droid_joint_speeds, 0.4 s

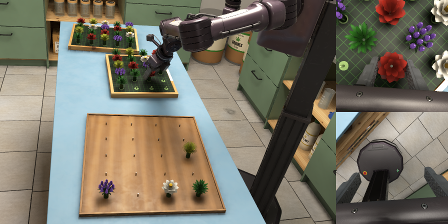R joints 148 26 -146 143 -39 16 -172, 308 -155 205, 0 0 -100, 0 -100 0, 110. L joints 72 52 -98 106 -48 -31 119, 515 179 52, 41 -10 -91, -23 -97 0, 45. Torso joints 849. Base. Camera -8 1368 780, 27 -77 -57, -90 -42 14

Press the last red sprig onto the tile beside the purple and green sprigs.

[-0.01, -0.01, 0.00, -0.01, 0.00, 0.01, -0.01, 0.00, 0.00, -0.01, 0.00, -0.01, -0.01, 0.01, 0.00, 0.47, 0.000, 0.000, 0.000, 0.000]
